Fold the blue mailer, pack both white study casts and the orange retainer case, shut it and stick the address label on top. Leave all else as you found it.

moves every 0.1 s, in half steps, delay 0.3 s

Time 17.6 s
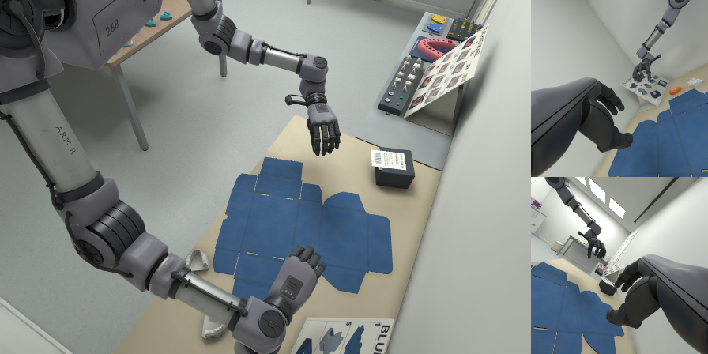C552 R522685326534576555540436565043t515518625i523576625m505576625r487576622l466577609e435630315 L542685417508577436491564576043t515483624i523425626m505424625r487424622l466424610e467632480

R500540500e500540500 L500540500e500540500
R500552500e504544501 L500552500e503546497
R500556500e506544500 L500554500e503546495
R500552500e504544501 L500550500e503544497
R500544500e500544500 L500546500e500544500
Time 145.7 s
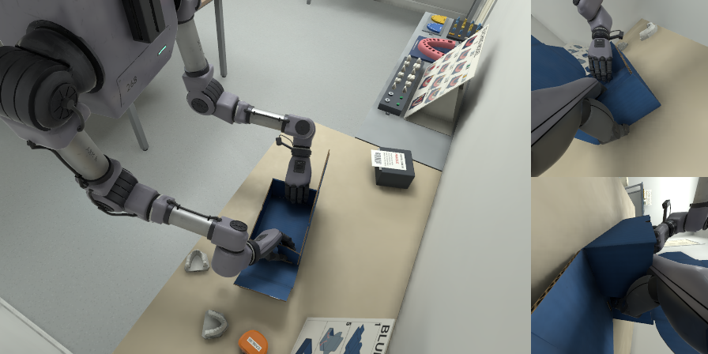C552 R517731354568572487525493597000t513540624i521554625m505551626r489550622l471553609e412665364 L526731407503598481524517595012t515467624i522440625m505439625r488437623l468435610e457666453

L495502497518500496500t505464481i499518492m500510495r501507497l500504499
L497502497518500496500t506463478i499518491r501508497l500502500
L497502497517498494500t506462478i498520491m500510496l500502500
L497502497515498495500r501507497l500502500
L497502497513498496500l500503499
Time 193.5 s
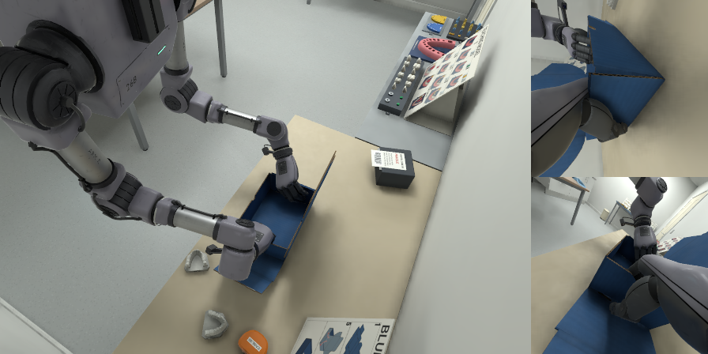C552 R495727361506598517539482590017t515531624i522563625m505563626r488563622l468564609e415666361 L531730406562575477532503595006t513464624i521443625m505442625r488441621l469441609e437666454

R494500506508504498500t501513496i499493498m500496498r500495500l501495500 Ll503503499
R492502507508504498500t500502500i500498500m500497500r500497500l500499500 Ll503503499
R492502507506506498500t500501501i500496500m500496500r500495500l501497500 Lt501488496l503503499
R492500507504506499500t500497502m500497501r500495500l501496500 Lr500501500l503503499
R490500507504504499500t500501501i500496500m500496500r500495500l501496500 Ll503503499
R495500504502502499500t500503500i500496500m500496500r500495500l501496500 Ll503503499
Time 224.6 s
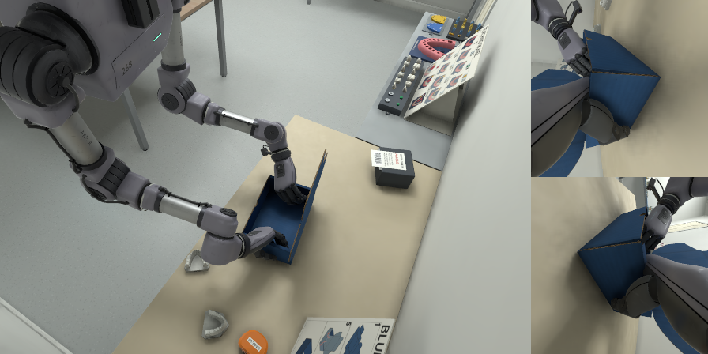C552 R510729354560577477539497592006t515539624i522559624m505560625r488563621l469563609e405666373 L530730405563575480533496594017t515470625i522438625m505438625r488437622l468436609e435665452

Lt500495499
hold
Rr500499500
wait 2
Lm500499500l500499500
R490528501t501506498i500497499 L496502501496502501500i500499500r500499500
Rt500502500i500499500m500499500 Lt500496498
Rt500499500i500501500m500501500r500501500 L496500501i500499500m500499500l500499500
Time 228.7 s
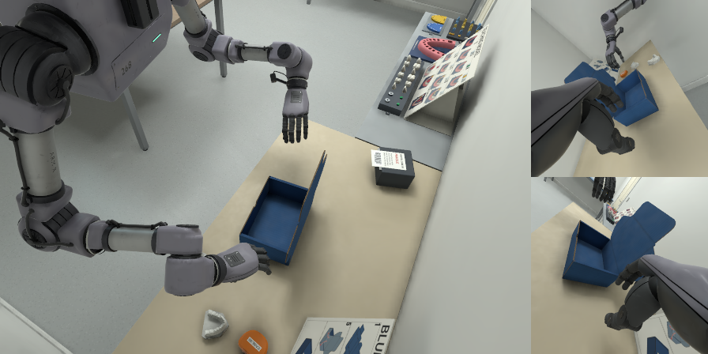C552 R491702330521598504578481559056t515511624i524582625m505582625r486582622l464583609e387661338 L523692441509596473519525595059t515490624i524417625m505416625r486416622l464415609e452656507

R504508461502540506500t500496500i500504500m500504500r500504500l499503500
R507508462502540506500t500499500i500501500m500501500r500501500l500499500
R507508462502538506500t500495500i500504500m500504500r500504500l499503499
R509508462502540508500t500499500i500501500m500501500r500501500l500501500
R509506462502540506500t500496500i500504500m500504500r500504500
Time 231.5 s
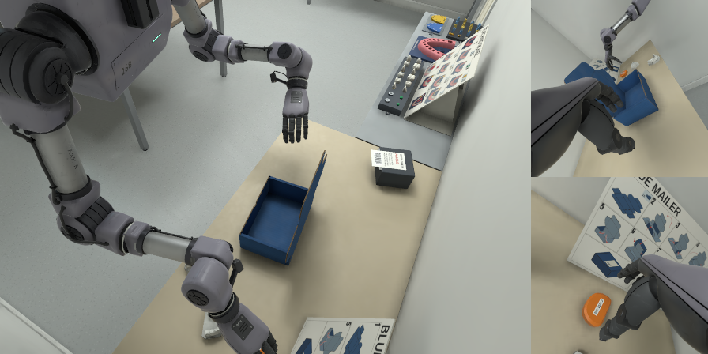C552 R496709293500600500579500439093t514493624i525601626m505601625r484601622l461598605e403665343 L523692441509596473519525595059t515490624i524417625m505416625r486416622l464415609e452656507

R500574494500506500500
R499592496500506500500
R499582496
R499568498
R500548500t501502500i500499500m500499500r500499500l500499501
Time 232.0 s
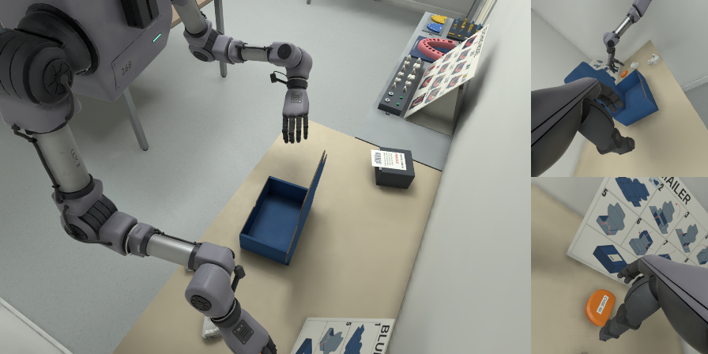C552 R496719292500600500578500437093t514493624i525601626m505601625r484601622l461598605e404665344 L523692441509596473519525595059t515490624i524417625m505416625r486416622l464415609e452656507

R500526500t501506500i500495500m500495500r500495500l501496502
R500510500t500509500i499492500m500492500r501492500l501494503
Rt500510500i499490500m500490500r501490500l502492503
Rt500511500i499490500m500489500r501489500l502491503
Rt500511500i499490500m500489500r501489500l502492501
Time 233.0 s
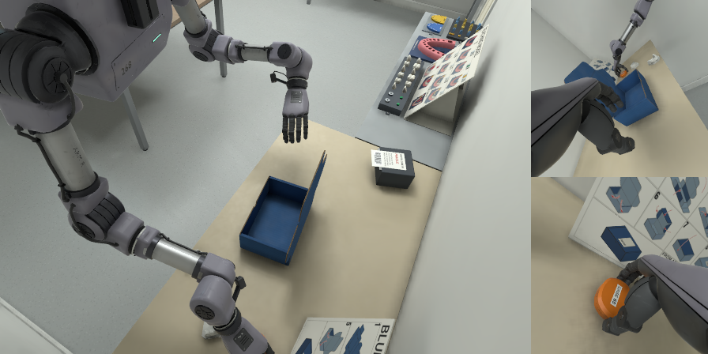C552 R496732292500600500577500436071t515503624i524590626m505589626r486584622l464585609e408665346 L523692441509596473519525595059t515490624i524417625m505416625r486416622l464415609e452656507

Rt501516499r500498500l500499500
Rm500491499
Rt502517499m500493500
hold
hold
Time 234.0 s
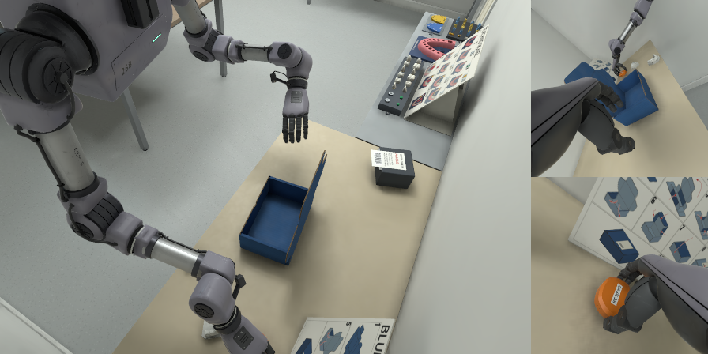C552 R496727292500600500577500436070t514506624i524591625m505590625r486584622l464585610e407665346 L523692441509596473519525595059t515490624i524417625m505416625r486416622l464415609e452656507

R489420539501474502500
R493446530501480502500
R497474516501488502500
R499492504
hold
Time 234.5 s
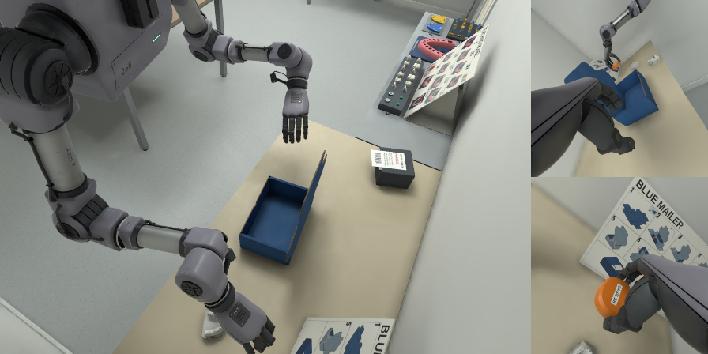C552 R494705298500600499585500448070t514506624i524591625m505590625r486584622l464585610e400665345 L523692441509596473519525595059t515490624i524417625m505416625r486416622l464415609e452656507

hold
hold
B498502501
B493509504
B486520509
B478531514
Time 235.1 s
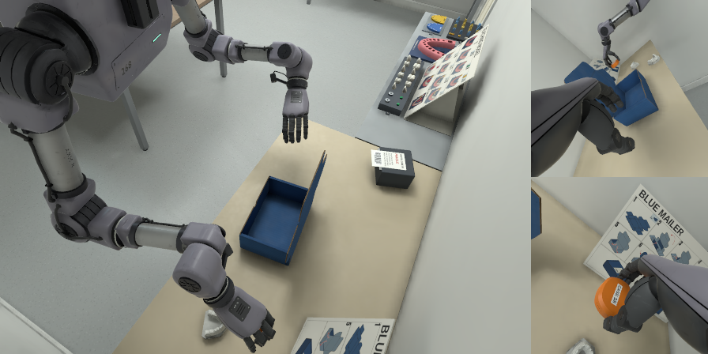C552 R494702300499600500588501452070t514506624i524591625m505590625r486584622l464585610e399665345 L523692441509596473519525595059t515490624i524417625m505416625r486416622l464415609e452656507

Rt503518499 B471541518
R497502505 B466547520
B462552522
B460554524
B460554524
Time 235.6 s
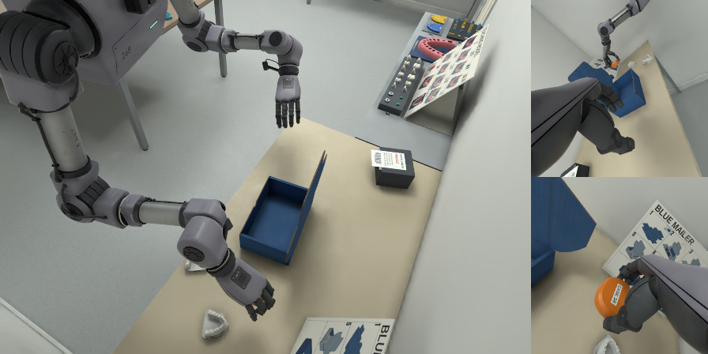C552 R494702316499600500590501456070t515506624i524591625m505590625r486584622l464585610e398665357 L518692458510596474516525596059t515490624i524417625m505416625r486416622l464415609e445656521

B462552523
B465548521
B470541519
B477532514
B484522510
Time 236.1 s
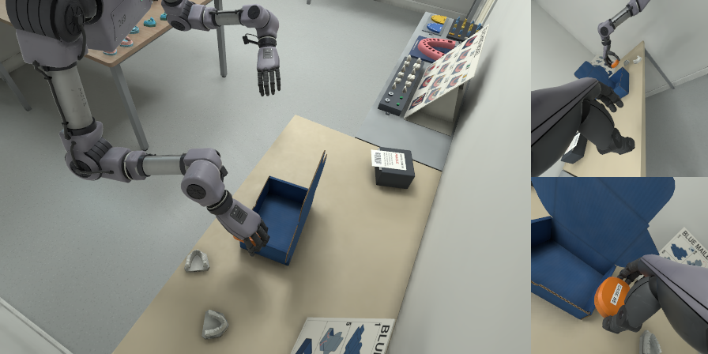C552 R490702359499600499593501464070t516506624i525591625m505590625r486584622l464585610e392665388 L502692502512596474507525597059t515491624i524417625m505416625r486416622l464415609e425656555

B491512505
hold
Rt500518499
hold
R499500503502500499500
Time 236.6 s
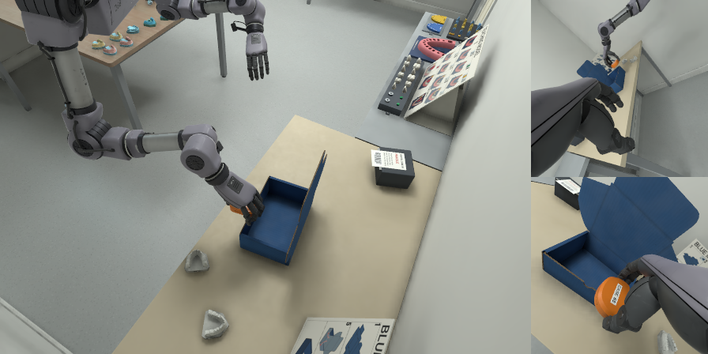C552 R487702377499600500595501467070t516506624i525591625m505590625r486584622l464585610e387665405 L493692521513596475503525597059t515491624i524417625m505416625r486416622l464415609e412656573

hold
hold
hold
R505500503
R529506518500498500500
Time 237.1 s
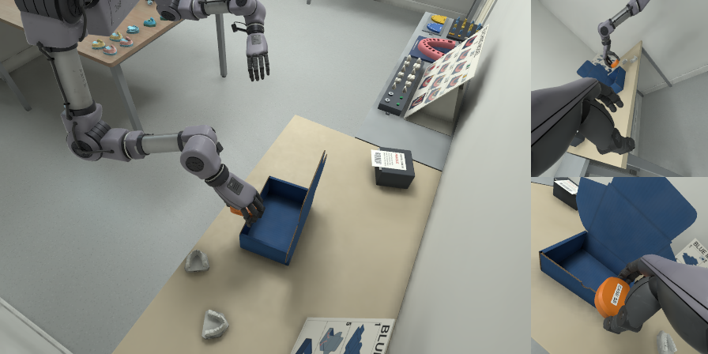C552 R487702376499600500595501467070t514506624i525591625m505590625r486584622l464585610e387665404 L493692519513596475503525597059t515491624i524417625m505416625r486416622l464415609e413656573

R558512536500494500500
R576514547500494500500
R579514548500494500500
R576514547499494498500
R575516549499492498500t503518499
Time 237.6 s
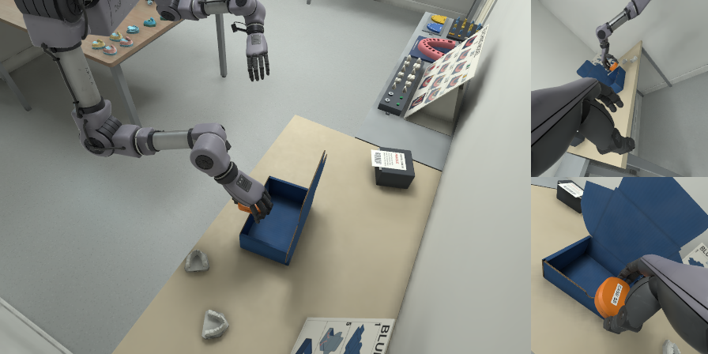C552 R495703381499600500595501470070t514506624i525591625m505590625r486584622l464585610e393666409 L493692520513596475503525597059t515491624i524417625m505416625r486416622l464415609e413656573

R574514548499492498500
R571520544500494500500
R547544527
R518574511
R498588501
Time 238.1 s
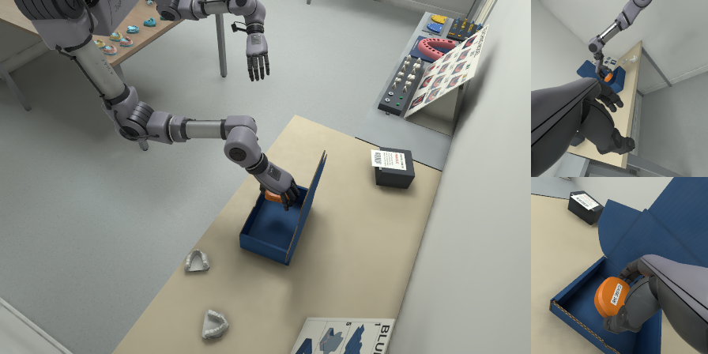C552 R514707393500600500597500475070t515506624i525591625m505590625r486584622l464585610e412664421 L493692520513596475503525597059t515491624i524417625m505416625r486416622l464415609e413656573

R496584499499500498500
R499564498
R499548498
R499528498
R497514499t500513500i499492501m500495500
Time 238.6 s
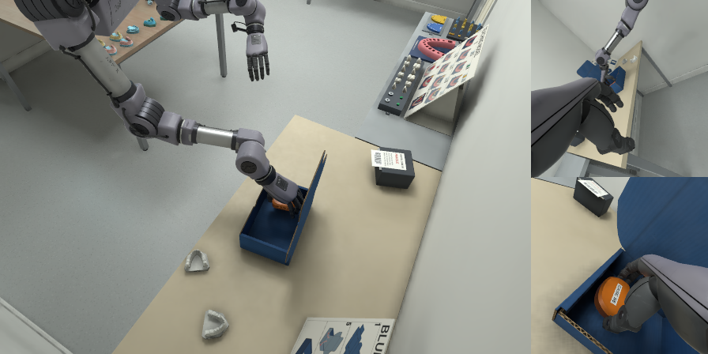C552 R518725395500600500597500476070t516506624i525591625m505590625r486584622l464585610e418663423 L493692520513596475503525597059t515491624i524417625m505416625r486416622l464415609e413656573

Rt500504500i500497500m500498500
R500498500t500499500i500501500m500501500
Rr500501500l500501500
Ri500501500m500501500r500502500l500502500
Rt500499500i500501500m500501500
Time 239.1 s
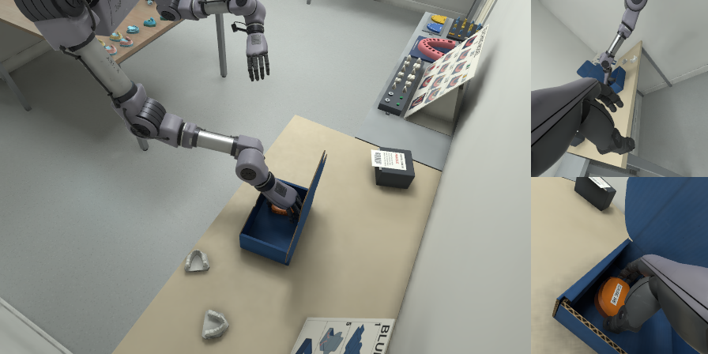C552 R518731395500600500597500476070t515505624i525591625m505590625r486584622l464585610e419662422 L493692520513596475503525597059t515491624i524417625m505416625r486416622l464415609e413656573

Rt500497500i500503500m500503500r500504500l499503499
Rt500493500i500505500m500505500r499507500l499506498
Rt500495500i500503500m500504500r499509500
Ri500501500m500501500l499506498
Ri500498500
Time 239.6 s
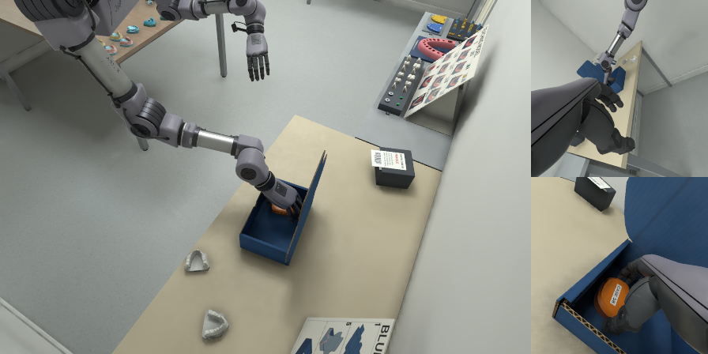C552 R518730395500600500597500476077t515502624i525594625m505593625r486588622l463588610e419662422 L493692520513596475503525597059t515491624i524417625m505416625r486416622l464415609e413656573

hold
hold
Rt500501500
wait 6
R500454500
R497410499
R489396493500506500500
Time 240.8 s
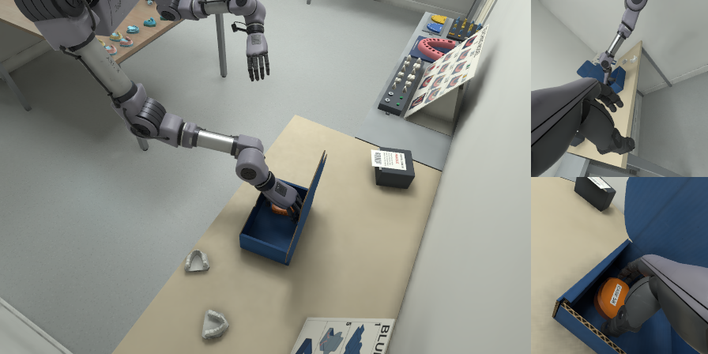C552 R518730395500600500597500476081t515499624i525595625m505595625r485595622l462594607e419662422 L493692520513596475503525597059t515491624i524417625m505416625r486416622l464415609e413656573

R476410483500514500500
R454442469501524502500
R437470455501534502500
R427490448501540502500
R426496446500540500500
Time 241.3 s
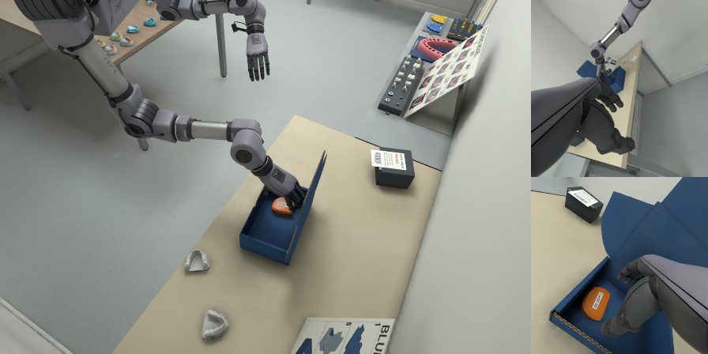C552 R515710393501600500595499470081t515499624i525595625m505595625r485596622l462594607e415664424 L493692520513596475503525597059t515491624i524417625m505416625r486416622l464415609e413656573

R427500448498540501500
R426502446498542501500
R427502448501540502500
R426500446501540502500
R428502447500540500500
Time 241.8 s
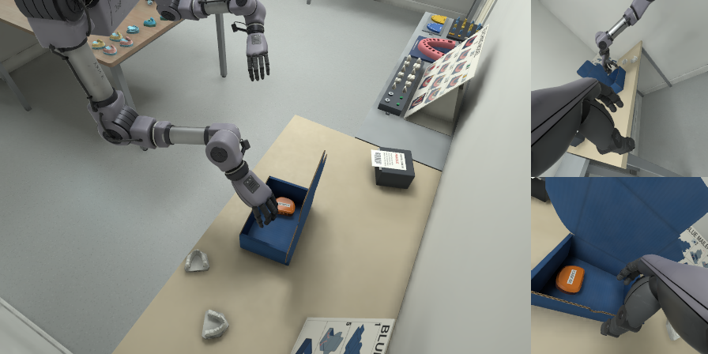C552 R498708381501600500582500442081t515499624i525595625m505595625r485596622l462594607e401666420 L493692520513596475503525597059t515491624i524417625m505416625r486416622l464415609e413656573

R429504449498540501500
R427502448498542501500
R427502448501540502500
R428502447501540502500
R428502447501540502500
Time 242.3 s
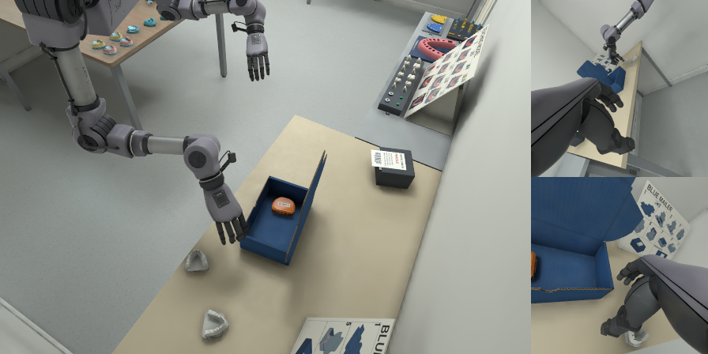C552 R480708368501600500556500417081t515499624i525595625m505595625r485596622l462594607e387666411 L493692520513596475503525597059t515491624i524417625m505416625r486416622l464415609e413656573

R429502449498538501500
R437502455498534501500
R457502472500524500500
R481500485501512502500
R494500496
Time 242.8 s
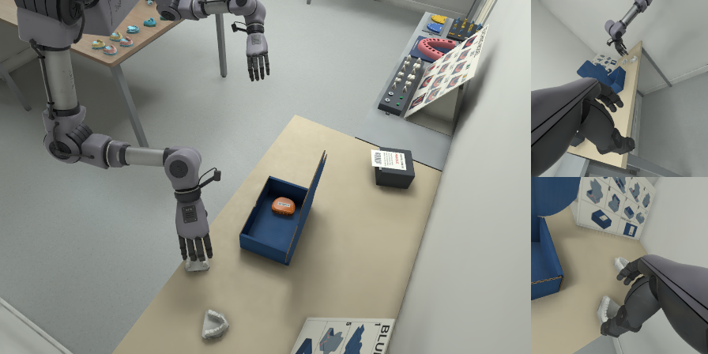C552 R459709353500600500520500402081t515499624i525595625m505595625r485596622l462594607e375662400 L493692520513596475503525597059t515491624i524417625m505416625r486416622l464415609e413656573

hold
hold
R498538501500502500500
R496574499500504500500
R494594500500504500500
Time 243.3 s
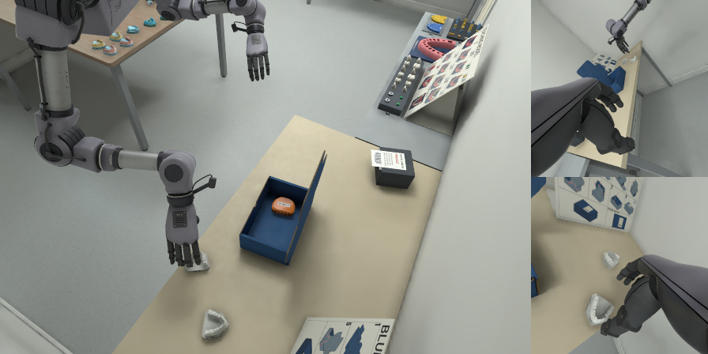C552 R455709350500600500512500401081t515499624i525595625m505595625r485596622l462594607e372660395 L493692520513596475503525597059t515491624i524417625m505416625r486416622l464415609e413656573

R496586499
R497570499
R501548502
R500526500
R500510500
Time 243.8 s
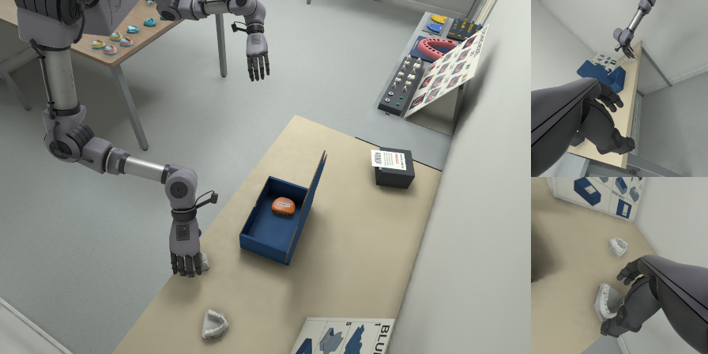C552 R454727350499600500510500400081t515499624i525595625m505595625r485596622l462594607e375662400 L493692520513596475503525597059t515491624i524417625m505416625r486416622l464415609e413656573

hold
Rt500502500i500498500m500498500r500499500l500499501
Rt500506500i499494500m500495500r500495500l501496502
R500502500t500509500i499491500m500492500r501492500l502493502
Rt500511500i499490500m500490500r501490500l502491502
Rt500511500i499489500m500489500r501489500l502491501
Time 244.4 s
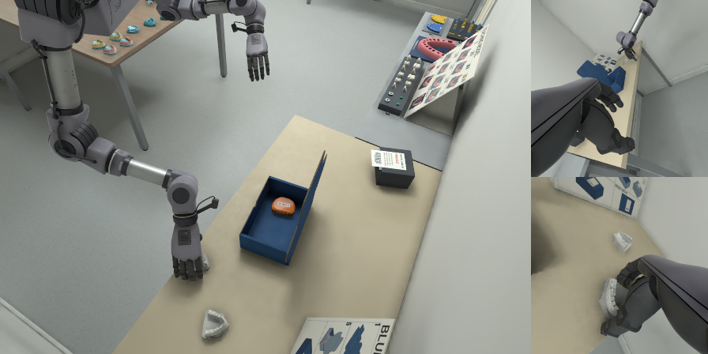C552 R454732350500600500510500400081t515499624i525595625m505595625r485595622l462594607e377663402 L493692520513596475503525597059t515491624i524417625m505416625r486416622l464415609e413656573

Rt500498500i499494500m500488500r501489500l502493499
Rt500504500i500499500m500501500r500500499l500500498
Rt500513500i500498500m500502500r500500499
Rt501523499i500496500m500502500r500499500
R500500500i500493500m500498500r500499500
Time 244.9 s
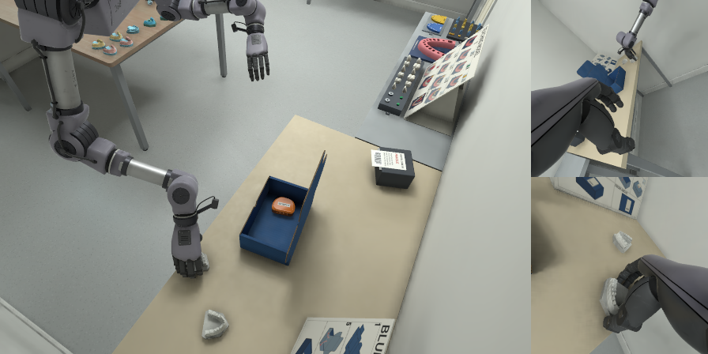C552 R454732350500600500510500400062t515506624i524583625m505583626r486583622l465579612e377663402 L493692520513596475503525597059t515491624i524417625m505416625r486416622l464415609e413656573

Rt500518498i499490499m500494499r500497500l500499500
Ri499489499m500493499l501497500
Rm500492499
Rt500517498
Rl500499500
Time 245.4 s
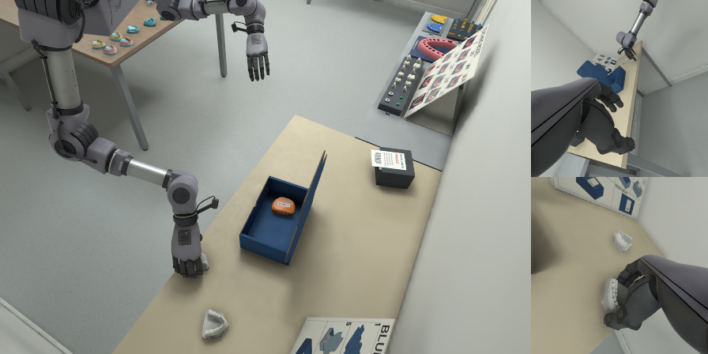C552 R454732350500600500510500400057t516512625i524583625m505585626r486587622l465581609e377663402 L493692520513596475503525597059t515491624i524417625m505416625r486416622l464415609e413656573

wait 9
R500456500
R503414501
R514394506499492498500
R533406517500484500500
R554430531500474500500
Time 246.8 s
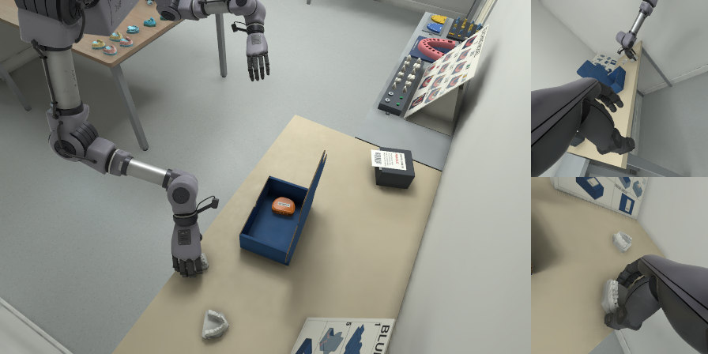C552 R454732350500600500510500400056t515511625i524581625m505584625r486586621l466578609e376663401 L493692520513596475503525597059t515491624i524417625m505416625r486416622l464415609e413656573

R573452537500468500500
R581472541500464500500
R581484543500462500500
R582492545500460500500
R581496543500460500500
